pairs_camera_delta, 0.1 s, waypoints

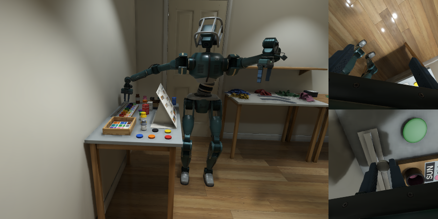R -382 -92 1843, -11 95 29, 99 12 -2, 24. L 602 -180 1100, -1 96 29, -76 18 -63, 110. Base. Camera 1299, 2 -96 -29

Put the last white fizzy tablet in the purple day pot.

R: position x=+13 y=+2 z=-30 rotation rx=-0.3 ry=-0.4 rz=+1.2 grip=-3 | L: position x=+0 y=+0 z=+0 rotation rx=+0.2 ry=-0.6 rz=+0.0 | base forward=+1 left=+0 turn_left=+0.0
